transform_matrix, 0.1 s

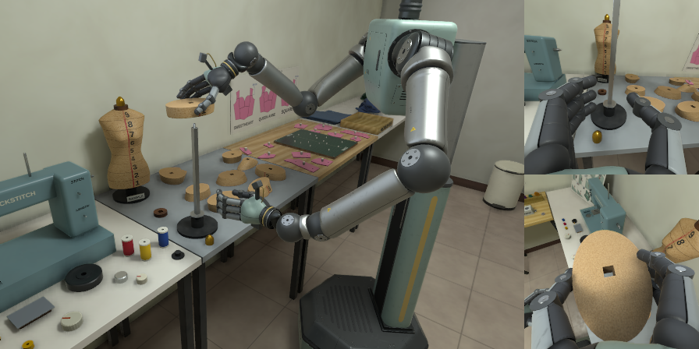R 705 128 418, 68 39 -62, 56 -82 9, 101, tips 0 -61 145, 23 45 147, 0 58 146, -23 55 146. L 568 276 181, 77 -63 0, -63 -77 -1, 45, tips 0 32 145, 23 -30 146, 0 -31 146, -23 -30 146. Base. Camera 452 1197 674, 2 -91 -41, -100 -4 5
right matrix: 0.476 0.559 0.679 0.705 0.410 -0.824 0.392 0.128 0.778 0.091 -0.621 0.418; gripper: 0.101; thumb: 0.000 -0.061 0.145; index: 0.023 0.045 0.147; middle: 0.000 0.058 0.146; ring: -0.023 0.055 0.146
left matrix: -0.008 -0.633 0.774 0.568 -0.006 -0.774 -0.633 0.276 1.000 -0.010 0.002 0.181; gripper: 0.045; thumb: 0.000 0.032 0.145; index: 0.023 -0.030 0.146; middle: 0.000 -0.031 0.146; ring: -0.023 -0.030 0.146
base: 0.000 0.000 0.000

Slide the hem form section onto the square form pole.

right matrix: 0.463 0.581 0.670 0.692 0.414 -0.810 0.416 0.164 0.784 0.085 -0.615 0.424; gripper: 0.086; thumb: 0.000 -0.045 0.147; index: 0.023 0.044 0.147; middle: 0.000 0.045 0.147; ring: -0.023 0.044 0.147
left matrix: -0.008 -0.633 0.774 0.568 -0.007 -0.774 -0.633 0.276 1.000 -0.011 0.001 0.181; middle: 0.000 -0.030 0.147; ring: -0.023 -0.030 0.147
